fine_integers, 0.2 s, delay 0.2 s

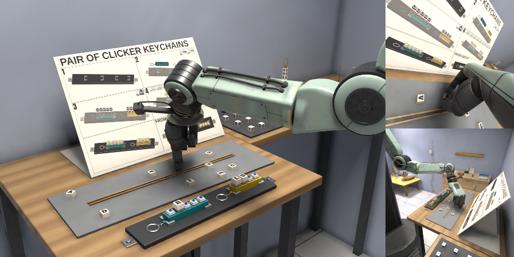R 668 204 26, 0 0 -100, 88 -48 0, 12, tips 20 35 149, 20 80 150, 8 52 90, -14 49 79. Base. Camera -148 647 486, 80 -47 -38, -51 -86 0
66774,20377,2623,-27043,-15958,-8,1235,1958,3475,14859,2022,7996,15040,781,5244,8954,-1362,4884,7928,0,0,0

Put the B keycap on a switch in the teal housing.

66778,20382,2411,-27044,-15958,-6,608,1958,3972,14760,2120,7373,14934,781,5243,8653,-1362,4884,7728,10,-2,0
